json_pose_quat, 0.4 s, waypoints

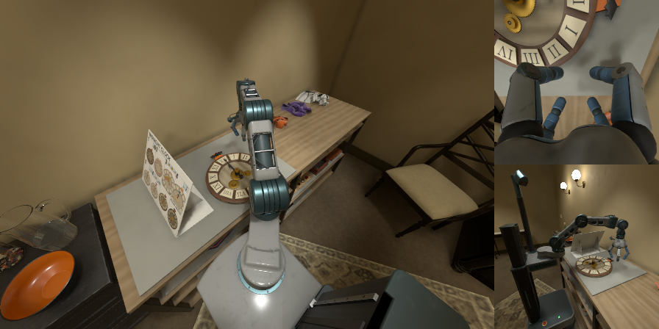R 596 -383 972, 0 0 -100, 71 -71 0, 69, tips 0 -44 157, 44 0 157, 0 44 157, -44 0 157. Base. Head -41 48. Camera 0 111 1566, 51 -43 -74, -65 -76 0
{"arm": {"position": [0.596, -0.383, 0.972], "rotation": [0.000, 0.924, 0.382, 0.001], "gripper": 0.069, "thumb": [0.000, -0.044, 0.157], "index": [0.044, 0.000, 0.157], "middle": [0.000, 0.044, 0.157], "ring": [-0.044, 0.000, 0.157]}, "base": [0.000, 0.000, 0.000], "head": [-0.708, 0.838]}

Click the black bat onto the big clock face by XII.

{"arm": {"position": [0.589, -0.398, 0.980], "rotation": [-0.001, 0.922, 0.388, 0.001]}}
